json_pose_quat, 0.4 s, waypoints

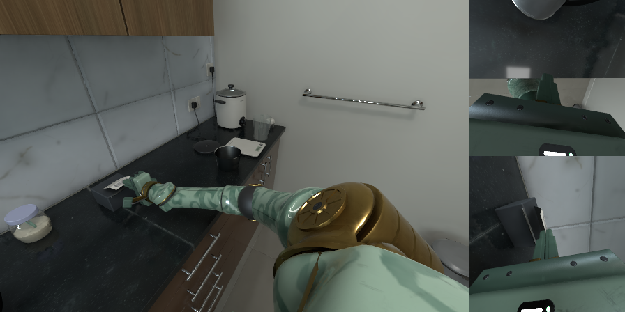R 714 -367 981, 99 2 -13, 13 1 99, 0. L 454 128 1031, 17 -34 -92, -5 -94 34, 0. Base. Head -60 31. Camera 97 -78 1439, 42 -74 -52, -87 -50 0
{"right": {"position": [0.714, -0.367, 0.981], "rotation": [0.465, 0.525, 0.539, 0.468], "gripper": 0.000}, "left": {"position": [0.454, 0.128, 1.031], "rotation": [0.173, 0.981, -0.012, 0.089], "gripper": 0.000}, "base": [0.000, 0.000, 0.000], "head": [-1.050, 0.550]}

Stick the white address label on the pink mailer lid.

{"right": {"position": [0.627, -0.346, 1.005], "rotation": [0.464, 0.523, 0.543, 0.465]}, "left": {"position": [0.454, 0.129, 1.031], "gripper": 0.004}, "head": [-1.048, 0.550]}
